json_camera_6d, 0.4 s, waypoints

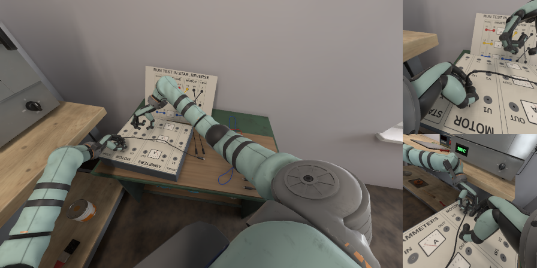R -244 -16 571, -6 94 35, -99 -2 -11, 12, tips 14 22 90, 14 57 92, 5 37 63. L -339 45 601, 63 26 73, 39 71 -59, 0, tips 15 -30 91, 16 -47 91, 6 -37 58. Base. Head -36 41. Camera 612, 9 -66 -75
{"right": {"position": [-0.244, -0.016, 0.571], "rotation": [0.096, 0.354, -0.930, -0.994, -0.020, -0.110], "gripper": 0.012, "thumb": [0.014, 0.022, 0.090], "index": [0.014, 0.057, 0.092], "middle": [0.005, 0.037, 0.063]}, "left": {"position": [-0.339, 0.045, 0.601], "rotation": [0.669, -0.657, -0.347, 0.390, 0.708, -0.589], "gripper": 0.000, "thumb": [0.015, -0.030, 0.091], "index": [0.016, -0.047, 0.091], "middle": [0.006, -0.037, 0.058]}, "base": [0.000, 0.000, 0.000], "head": [-0.620, 0.718]}

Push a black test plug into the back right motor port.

{"right": {"position": [-0.246, -0.016, 0.570], "rotation": [0.096, 0.354, -0.930, -0.994, -0.019, -0.109], "gripper": 0.012, "thumb": [0.014, 0.022, 0.090], "index": [0.014, 0.057, 0.092], "middle": [0.005, 0.036, 0.062]}, "left": {"position": [-0.345, 0.046, 0.599], "rotation": [0.666, -0.659, -0.348, 0.391, 0.707, -0.589], "gripper": 0.011, "thumb": [0.014, -0.023, 0.090], "index": [0.015, -0.056, 0.091], "middle": [0.005, -0.036, 0.062]}, "base": [0.000, 0.000, 0.000], "head": [-0.619, 0.718]}
